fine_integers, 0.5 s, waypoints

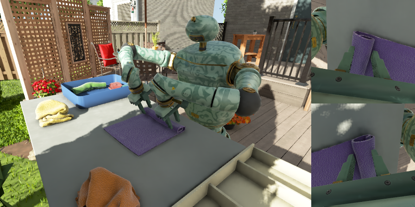R 483 -66 845, -42 -1 -91, -91 -9 41, 37. L 475 129 845, -41 -3 -91, 91 1 -41, 37. Base. Camera 975 620 1232, -58 -72 -39, -78 62 1
48326,-6583,84507,20839,-18935,-4478,3696,47543,12852,84507,-19840,-20096,4573,3722,0,0,0

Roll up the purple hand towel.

46844,-6532,86068,23290,-21216,384,4096,46009,12880,86029,-22200,-22755,-26,4122,-6,-12,0
